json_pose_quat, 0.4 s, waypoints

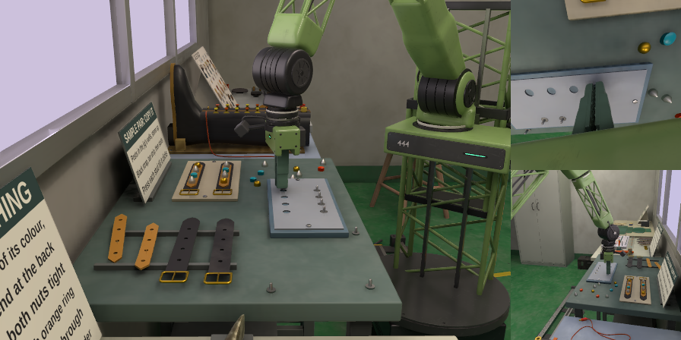R 795 -66 817, 0 0 -100, -66 -75 0, 3. Base. Camera 1618 527 1181, -74 -60 -30, -63 78 0
{"arm": {"position": [0.795, -0.066, 0.817], "rotation": [0.002, 0.935, -0.354, -0.001], "gripper": 0.003}, "base": [0.000, 0.000, 0.000]}

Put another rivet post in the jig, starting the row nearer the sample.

{"arm": {"position": [0.795, -0.066, 0.812], "rotation": [-0.002, 0.937, -0.351, 0.002], "gripper": 0.000}, "base": [0.000, 0.000, 0.001]}
